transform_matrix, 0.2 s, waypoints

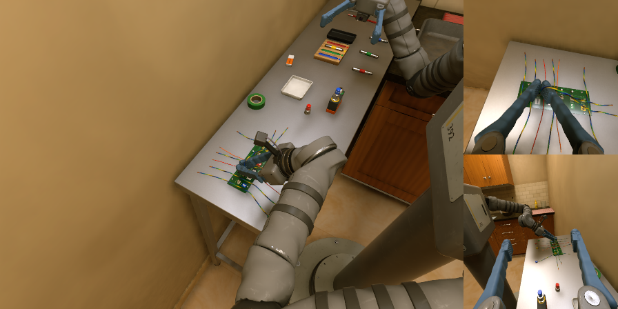R 318 -348 1137, 27 96 -7, 96 -27 5, 124. L 498 1 904, 72 -17 -68, -23 -97 0, 1. Camera 364 403 1539, 23 -55 -80, -94 -33 -4
right matrix: -0.026 0.963 0.269 0.318 0.080 -0.266 0.961 -0.348 0.996 0.047 -0.070 1.137; gripper: 0.124
left matrix: 0.659 -0.229 0.717 0.498 -0.153 -0.973 -0.171 0.001 0.737 0.003 -0.676 0.904; gripper: 0.001

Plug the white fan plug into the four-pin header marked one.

right matrix: -0.026 0.963 0.269 0.318 0.080 -0.266 0.961 -0.348 0.996 0.046 -0.070 1.137
left matrix: 0.657 -0.230 0.718 0.498 -0.152 -0.973 -0.173 0.001 0.738 0.005 -0.674 0.900; gripper: 0.011
